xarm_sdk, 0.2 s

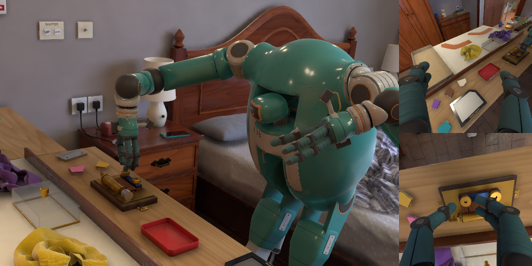R 487 -249 83, 1 1 -100, 12 99 1, 34, tips 0 -26 145, 12 25 147, -12 25 146. L 445 310 306, 76 -50 -41, -61 -78 -17, 126, tips 0 75 145, 12 -74 147, -12 -74 147. Base. Camera 1176 919 630, -61 -73 -31, -78 62 7
right.set_servo_cartesian([486.9, -249.0, 83.4, 179.5, 0.5, 173.3])
right.set_gripper_position(230)
right.move_thumb(0.0, -25.8, 145.1)
right.move_index(11.5, 25.4, 146.9)
right.move_middle(-11.5, 25.5, 146.4)
left.set_servo_cartesian([444.9, 309.5, 306.2, -157.5, -63.7, -58.2])
left.set_gripper_position(850)
left.move_thumb(0.0, 75.1, 145.4)
left.move_index(11.5, -74.1, 146.5)
left.move_middle(-11.5, -74.1, 146.5)
base.move(0.0, 0.0, 0.0)

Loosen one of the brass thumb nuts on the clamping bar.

right.set_servo_cartesian([486.9, -249.0, 81.4, 179.5, 0.5, 167.3])
right.set_gripper_position(224)
right.move_thumb(0.0, -25.9, 145.5)
right.move_index(11.5, 24.4, 145.9)
right.move_middle(-11.5, 25.1, 146.3)
